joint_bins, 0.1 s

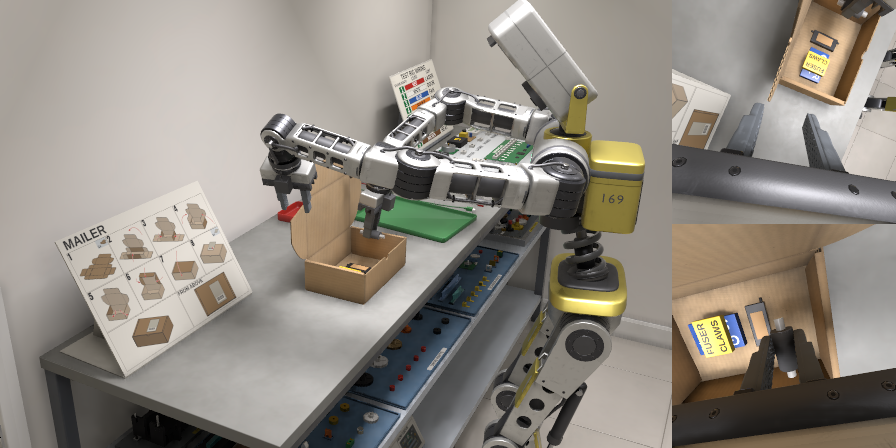R joints 99 10 -109 83 91 -73 84, 494 -12 954, 17 -4 -98, -20 -98 1, 23. L joints 99 26 -86 33 112 -98 -80, 604 235 1104, 0 -42 -91, -100 3 -1, 44. Torso joints 438. Base. Camera 69 1688 1699, 27 -88 -38, -96 -29 0

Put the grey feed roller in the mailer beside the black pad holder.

128 128 128 128 128 128 128 0 128 128 128 128 128 128 128 102 128 128 128 128
